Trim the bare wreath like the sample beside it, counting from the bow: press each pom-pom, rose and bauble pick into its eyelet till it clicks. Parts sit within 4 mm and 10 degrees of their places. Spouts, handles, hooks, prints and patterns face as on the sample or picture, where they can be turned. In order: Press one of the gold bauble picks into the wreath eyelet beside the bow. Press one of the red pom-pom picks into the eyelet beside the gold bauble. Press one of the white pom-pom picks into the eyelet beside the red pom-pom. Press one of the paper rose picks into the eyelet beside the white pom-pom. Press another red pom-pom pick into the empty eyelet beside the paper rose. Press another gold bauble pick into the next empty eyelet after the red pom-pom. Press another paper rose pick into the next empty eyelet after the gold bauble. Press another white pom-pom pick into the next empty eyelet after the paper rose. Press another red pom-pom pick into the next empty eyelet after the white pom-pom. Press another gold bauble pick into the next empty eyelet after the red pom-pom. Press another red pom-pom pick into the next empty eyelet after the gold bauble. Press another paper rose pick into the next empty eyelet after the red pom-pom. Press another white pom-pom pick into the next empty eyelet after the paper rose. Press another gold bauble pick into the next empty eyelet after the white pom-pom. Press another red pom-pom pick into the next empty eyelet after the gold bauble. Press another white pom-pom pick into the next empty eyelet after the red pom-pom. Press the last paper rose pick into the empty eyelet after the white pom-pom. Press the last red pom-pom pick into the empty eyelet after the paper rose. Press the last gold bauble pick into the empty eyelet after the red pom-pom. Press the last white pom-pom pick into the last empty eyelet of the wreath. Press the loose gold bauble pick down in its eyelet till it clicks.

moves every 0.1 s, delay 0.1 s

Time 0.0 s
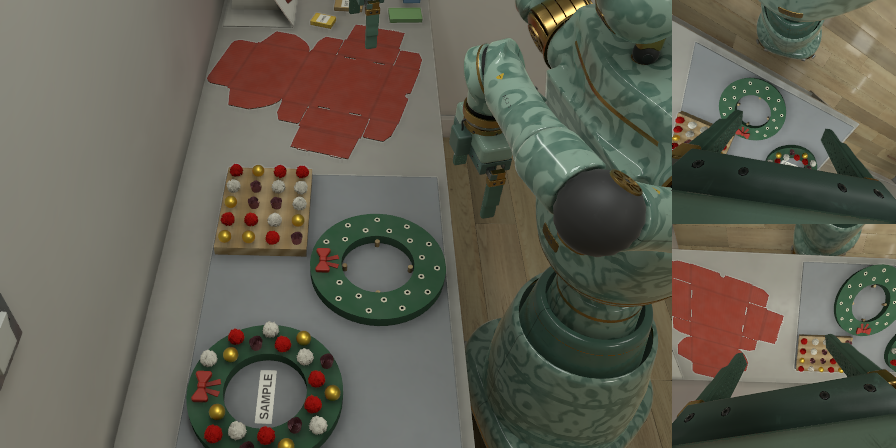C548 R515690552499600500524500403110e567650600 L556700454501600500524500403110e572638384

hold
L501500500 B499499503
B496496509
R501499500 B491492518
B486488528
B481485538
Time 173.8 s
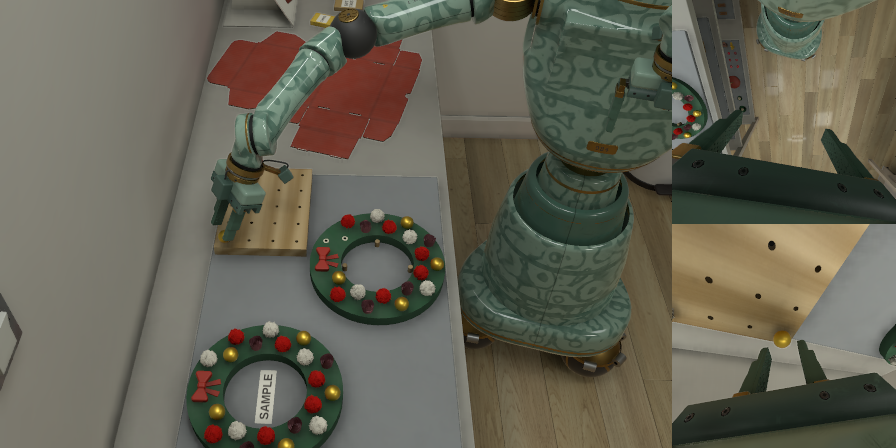C548 R448760484464590476555499417037e511695554 L633700486501600501596500472110e701638465

R501506500
R501502500
hold
R500499500499499500494
hold
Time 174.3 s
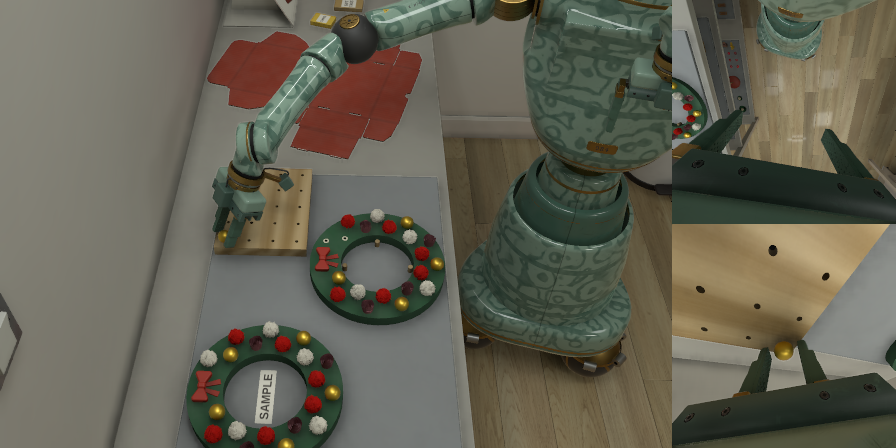C548 R448763484464590475555499417037e511696553 L633700486501600500596500472110e701638465

R500499501500500500494
hold
R501500500500500500494
hold
R500499500
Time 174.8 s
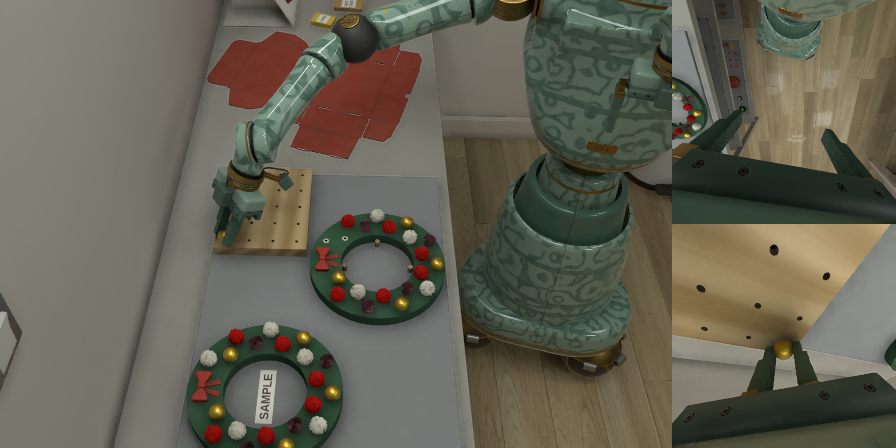C548 R448763484465590475556499417024e511696554 L633700486501600500596500472110e701638465

R500493500
R501486500500500500494
R502476501500499500500
R506470501500497500500
R521471501500496500500
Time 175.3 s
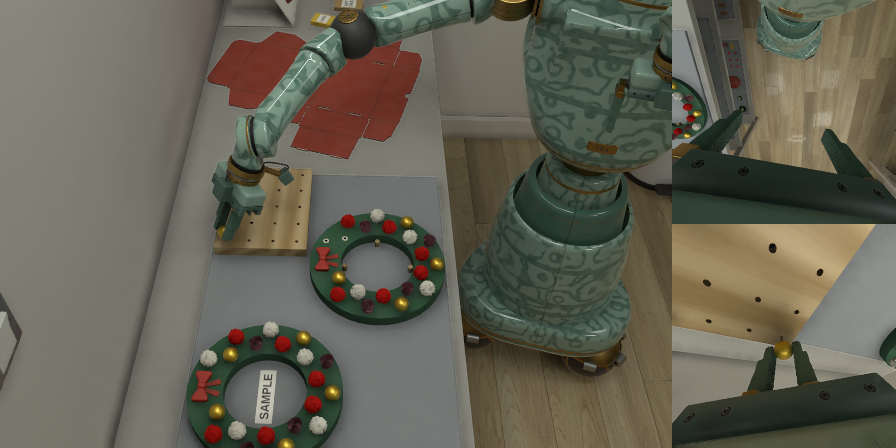C548 R448756484465590474557499418024e510692557 L633700486501600501596500472110e701638465

R535479501500496500500
R544488502500496500500
R548496502500496499500
R549500501501496499500
R550501501501496499500
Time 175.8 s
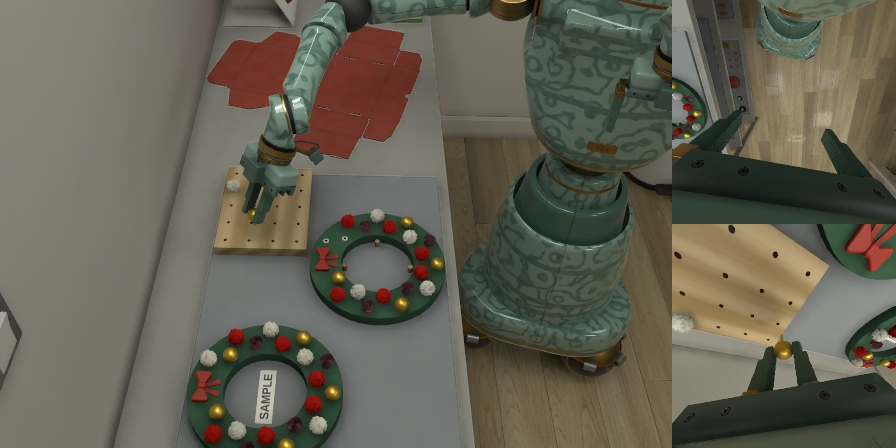C548 R469748485466590472562499422024e508687569 L633700486501600501596499472110e701638465

R549500501500496499500
R549500501500496499500
R549501502500496499500
R548503501500496499500
R542509501500496500500
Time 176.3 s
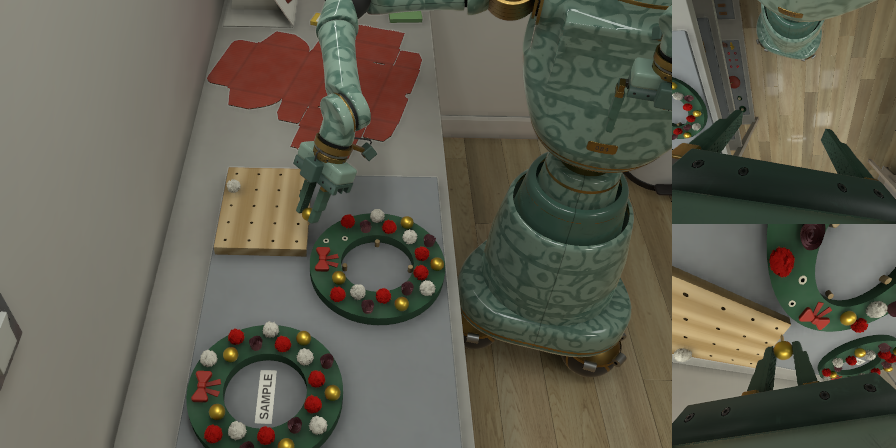C548 R494748485469590469568499427024e508685573 L633700486501600501596499472110e701638465

R534515501501496500500
R521516501500496499500
R510514500500497499500
R503508501
R501503501
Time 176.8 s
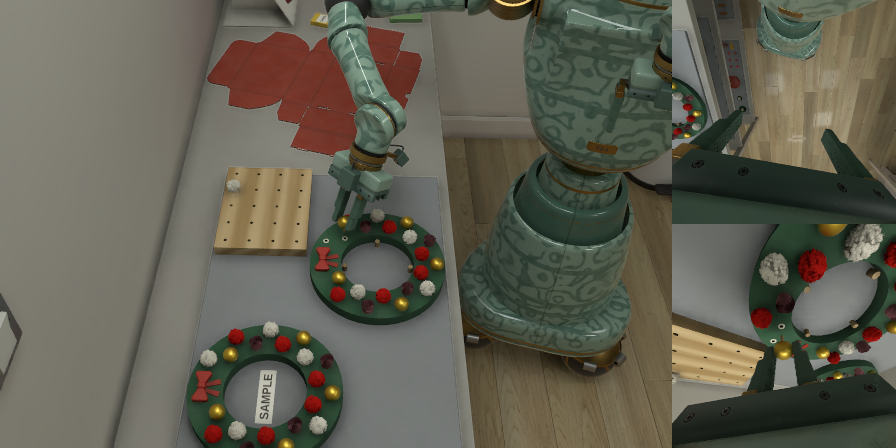C548 R507755485471590468572499431024e508688572 L633700486501600500596500472110e701638465

hold
hold
R500503500
R500506500
R501508500
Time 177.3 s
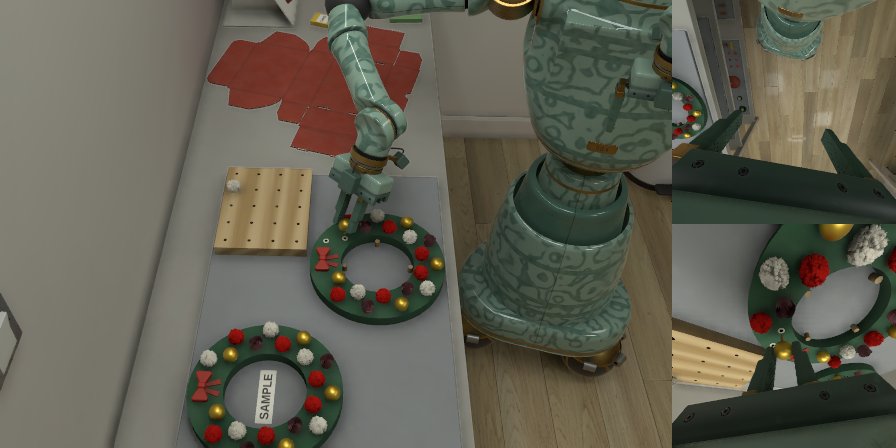C548 R507757485471590468572499431024e508688572 L633700486501600500596500472110e701638465

R501509500
R500512500
R500514500e500502496
R500515501
R500514500
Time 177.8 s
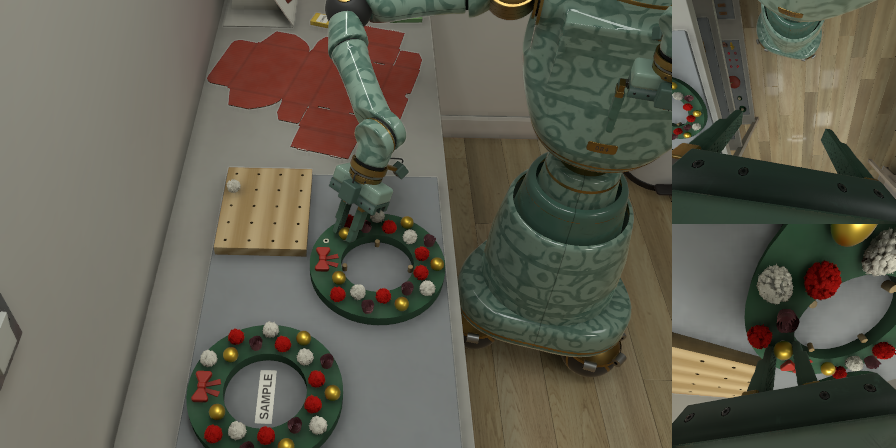C548 R507763485471590468572498431024e508690570 L633700486501600500596500472110e701638465

R501515501
R501516501
R501507501
R501497501
R501494501
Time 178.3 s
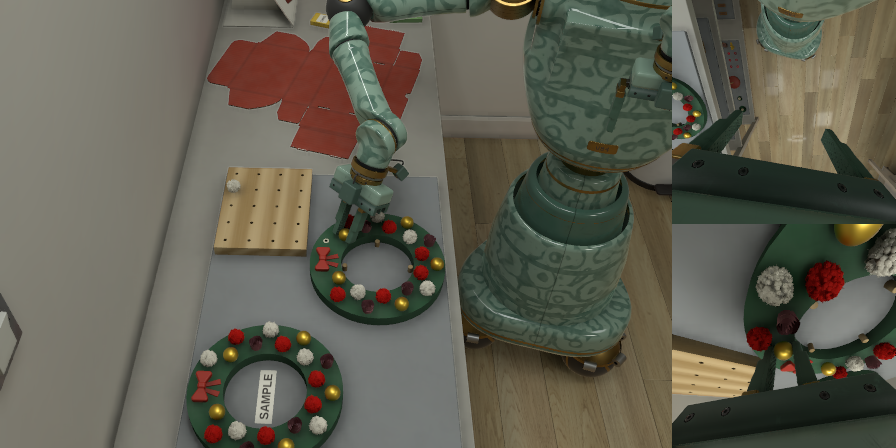C548 R507763485471590468572499431024e508690570 L633700486501600501596499472110e701638465

hold
hold
hold
R500502500
R500504500500500500510
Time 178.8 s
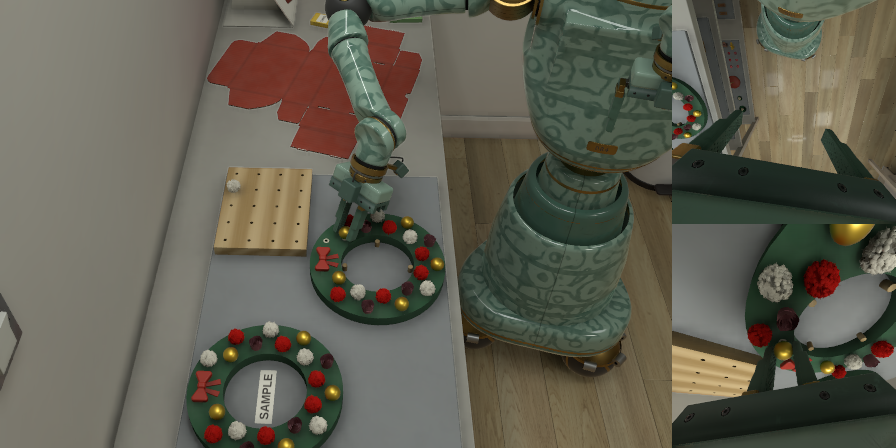C548 R507762485471590468572498431024e508690571 L633700486501600500596500472110e701638465

R500503501500500501507
hold
R500499500500500500500
R500498500
R501491500
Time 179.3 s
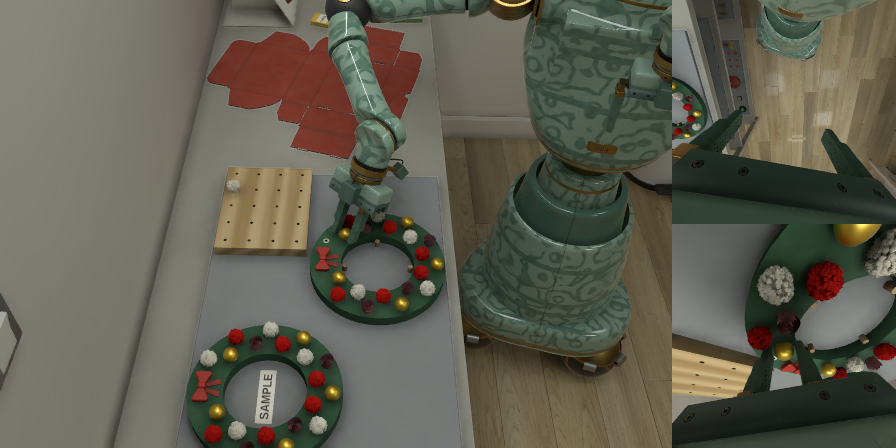C548 R507763485471590468572499431031e508690570 L633700486501600500596500472110e701638465

R499483501500500500506
R492476505
R484475510500499500500
R471482517
R462491522500499500500
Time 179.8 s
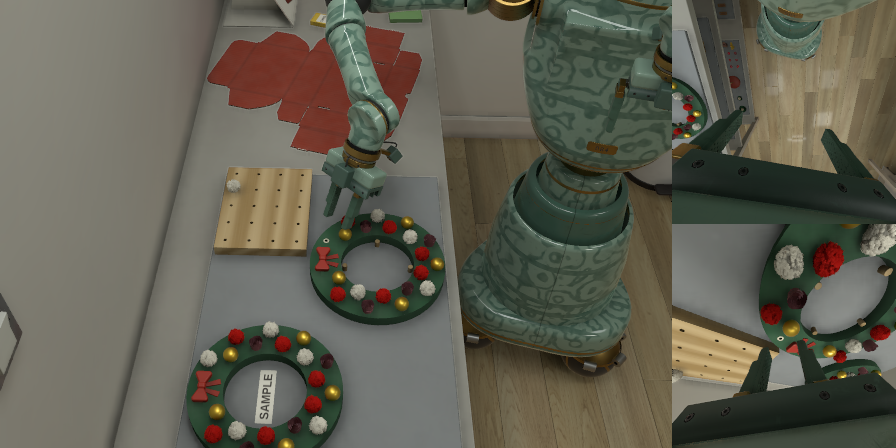C548 R500753489471590468573499432037e508684577 L633700486501600501596500472110e701638465

R457497525500499500500
R457499526
R457500526500499500500
R457500526
R457500526500499500500
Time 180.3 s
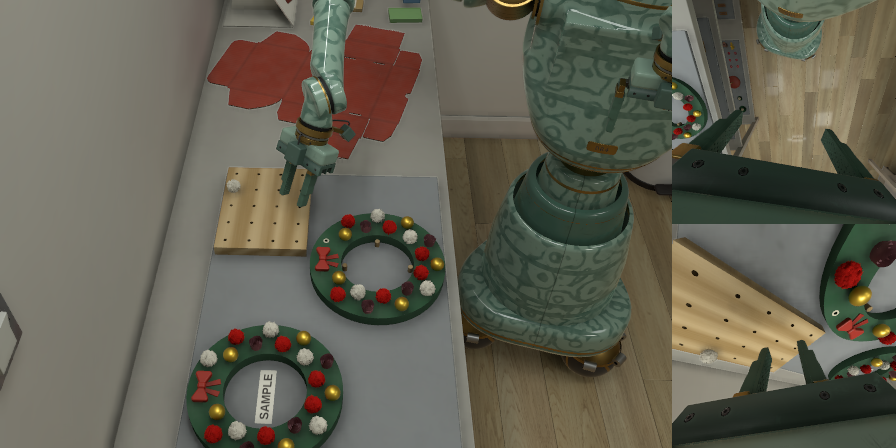C548 R477752503472590467574499433037e510676586 L633700486501600501596500472110e701638465

R458499525
R458499525500499501500
R458500525500499501500
R463502522500499500500
R470505518500499500500
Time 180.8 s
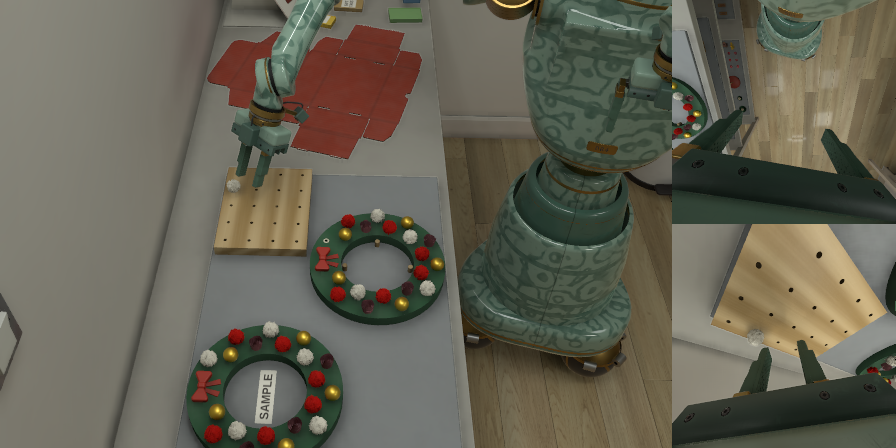C548 R455752515472590467575499434037e510675588 L633700486501600500596500472110e701638465

R480507512
R488508508500499501500
R495505504
hold
hold
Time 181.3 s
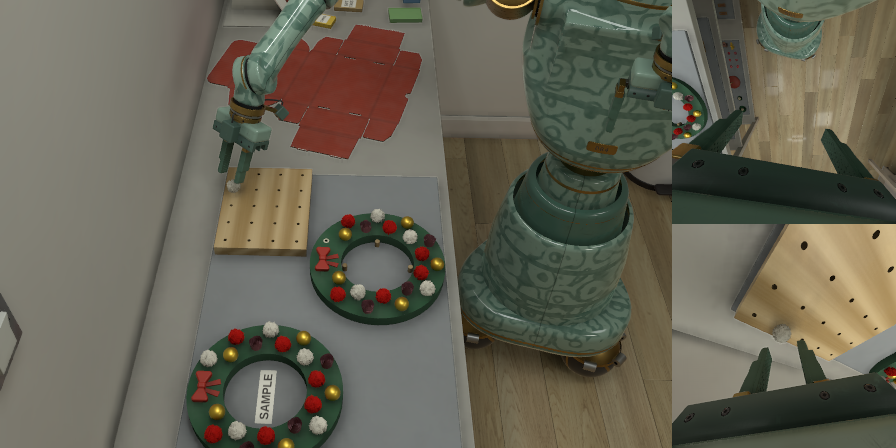C548 R449756519472590466576499435037e510677586 L633700486501600500596500472110e701638465

hold
R501509500
R501518500
R500519500
R500513500
